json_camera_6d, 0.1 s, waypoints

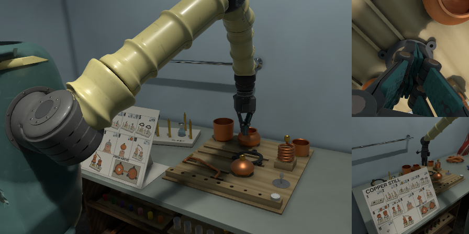R 288 54 1302, 6 94 34, 100 -5 -3, 0. Camera 1397, -6 -94 -34
{"arm": {"position": [0.288, 0.054, 1.302], "rotation": [0.013, -0.342, 0.940, 0.998, -0.052, -0.033], "gripper": 0.000}}

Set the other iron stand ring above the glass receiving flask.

{"arm": {"position": [0.288, 0.055, 1.302], "rotation": [0.013, -0.342, 0.940, 0.998, -0.052, -0.032], "gripper": 0.038}}
